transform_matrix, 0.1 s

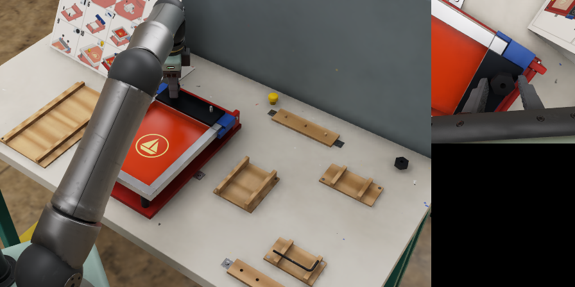R 452 498 105, 1 -1 -100, 38 93 0, 44. Base. Camera 78 -660 1121, 27 65 -71, 92 -39 0
matrix: -0.925 0.379 0.009 0.452 0.379 0.925 -0.006 0.498 -0.010 -0.002 -1.000 0.105; gripper: 0.044
base: 0.000 0.000 0.000

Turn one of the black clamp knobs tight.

matrix: -0.924 0.381 0.009 0.452 0.381 0.924 -0.006 0.498 -0.010 -0.002 -1.000 0.105; gripper: 0.007
